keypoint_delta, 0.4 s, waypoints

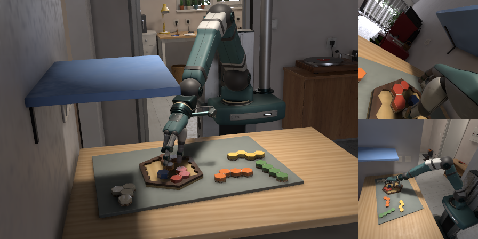R -37 464 1039, -13 95 -30, -39 -33 -86, 51, tips 15 1 124, 15 92 125, 6 43 74. Base. Camera 531, -1 31 95, 100 4 0

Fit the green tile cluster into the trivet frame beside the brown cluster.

R499517499501502505498500497t500500500i500500500m500500500
